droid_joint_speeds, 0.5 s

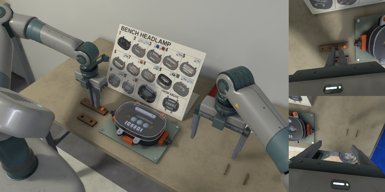R joints 113 53 -86 114 -68 104 -121, 502 -280 167, 0 0 -100, 10 -99 0, 128. L joints 122 50 -116 129 105 -77 80, 462 240 41, 0 0 -100, 11 -99 0, 12. Torso joints 559. Camera -15 -396 840, 57 44 -70, 62 -78 2

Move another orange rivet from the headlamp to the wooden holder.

[0.00, 0.00, 0.00, 0.00, 0.00, 0.00, 0.00, 0.00, -0.02, 0.00, -0.05, 0.01, -0.05, 0.06, 0.01, 1.00, 0.001]
